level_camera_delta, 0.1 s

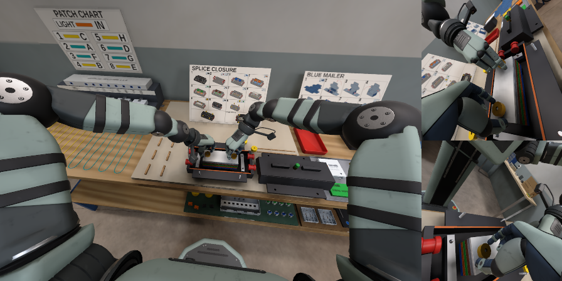R 97 485 340, 1 100 -1, -84 0 -54, 19, tips 13 17 104, 13 62 106, 6 37 61, -8 34 54. L -15 484 350, 0 100 1, -82 0 -57, 20, tips 12 -17 104, 13 -62 105, 5 -36 61, -8 -34 54. Base. Head 6 49. Camera 582, 0 75 66, 100 0 0

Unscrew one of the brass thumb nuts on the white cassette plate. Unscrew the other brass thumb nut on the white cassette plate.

R502501499501555500501t500500500i500500500m500500501r500500500 L501501500500555500501t500500500i500501500m500499501r499500501 B500500500
